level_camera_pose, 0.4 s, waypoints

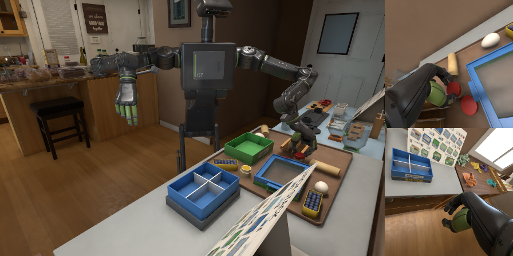R -220 293 743, -1 100 7, 12 7 -99, 17, tips 15 31 125, 24 63 125, 6 63 125, -10 41 66, -21 39 60. L 470 455 787, 0 100 0, -89 0 46, 29, tips 15 -24 124, 24 -69 125, 6 -67 124, -10 -41 66, -21 -39 59. Base. Camera 512, 0 40 92, 100 0 0
R445573436499600507512507401017t500500500i500500500m500500500r500500500l500500500 L617614447500600500411500546029t500500500i500500500m500500500r500500500l500500500 B500500500

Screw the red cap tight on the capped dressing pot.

Rm500500499 L617618448499600501451498587031t500499500m501496502l500499499
